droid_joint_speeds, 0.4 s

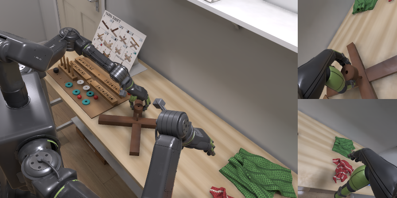R joints 88 66 -51 112 -103 98 -140, 459 -316 366, 0 0 -100, 100 0 0, 96, tips 15 -12 123, 21 106 124, 4 106 125, -13 107 122, -28 104 102. L joints 92 46 -105 109 58 -52 54, 515 137 126, -1 1 -100, -93 38 1, 38, tips 15 -19 124, 24 -72 125, 6 -72 125, -10 -42 56, -22 -42 51. Torso joints 426. Base. Camera 74 -659 1023, 39 63 -67, 89 -45 9

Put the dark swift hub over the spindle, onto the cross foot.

[0.00, 0.00, 0.00, 0.00, 0.00, 0.00, 0.00, 0.00, 0.000, 0.000, 0.000, 0.000, 0.000, 0.000, 0.000, 0.000, 0.000, 0.000, 0.000, 0.000, 0.000, 0.000, 0.000, -0.02, 0.00, 0.00, 0.00, -0.02, 0.00, 0.01, 0.76, 0.000, 0.000, 0.000, 0.000, 0.000, 0.000, 0.000, 0.000, 0.000, 0.000, 0.000, 0.000, 0.000, 0.000, 0.000, 0.000, 0.000, 0.000, 0.000]
